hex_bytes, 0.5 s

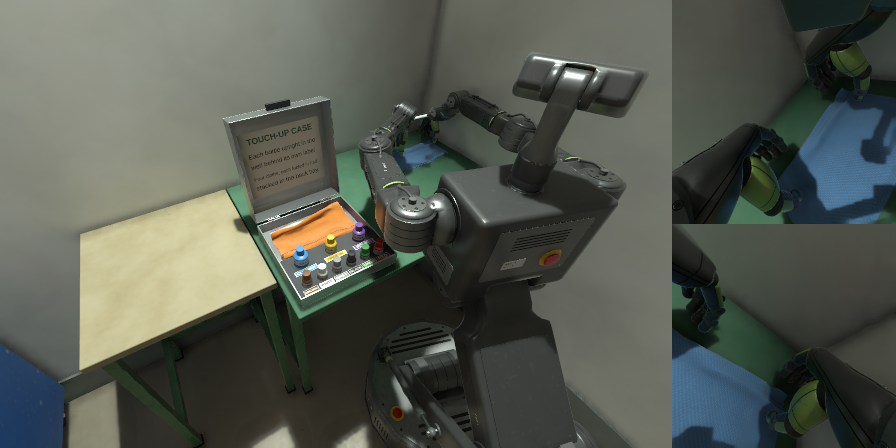R 392 660 1259, 4 100 2, -46 0 89, 50, tips 15 14 124, 21 79 126, 4 79 126, -13 80 122, -27 82 110. L 252 660 1168, 7 100 1, 11 0 -99, 57, tips 14 -11 124, 21 -83 125, 4 -83 125, -13 -84 121, -27 -85 109. Base. Camera 1497, 0 68 73, 100 1 0

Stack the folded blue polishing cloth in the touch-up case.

8018079018008008007A88008008008008008008008008008008008008008008007F17F79077F37FC800676800800800800800800800800800800800800800800800800800800
